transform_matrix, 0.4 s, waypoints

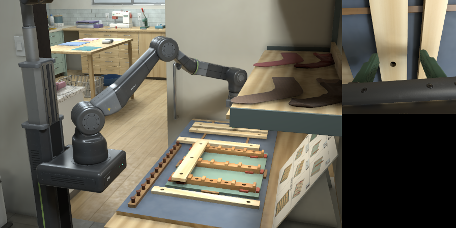R 608 417 61, 0 0 -100, 5 -100 0, 72. Base. Camera 858 -1387 685, -29 91 -30, 96 30 -2
matrix: 0.999 0.052 -0.001 0.608 0.052 -0.999 -0.004 0.417 -0.002 0.004 -1.000 0.061; gripper: 0.072
base: 0.000 0.000 0.000

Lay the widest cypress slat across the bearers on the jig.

matrix: 1.000 -0.007 -0.002 0.611 -0.007 -1.000 -0.002 0.430 -0.002 0.002 -1.000 0.058
